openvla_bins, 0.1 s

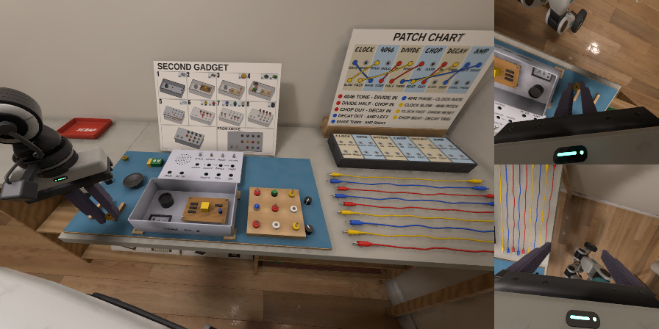R 437 129 158, 0 71 70, 3 70 -71, 128. L -324 116 439, 0 71 71, -89 33 -33, 17. Base. Camera 457, 0 -71 -70

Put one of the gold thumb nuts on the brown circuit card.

128 128 128 128 128 128 255 141 121 123 128 118 118 0 128 128 128
